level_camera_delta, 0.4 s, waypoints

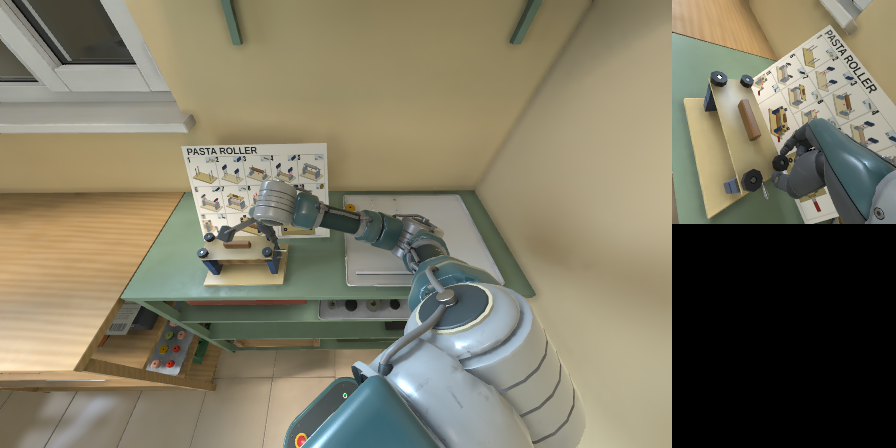R -185 495 371, 3 100 1, -63 1 78, 14, tips 13 26 124, 15 68 126, 6 44 67, -10 40 59, -22 39 53. Base. Head -39 50. Camera 619, 0 77 64, 100 0 0

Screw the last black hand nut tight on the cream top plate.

R500501499497414500497t502503500i500501500m500500507r500500507l500500506 B500500500
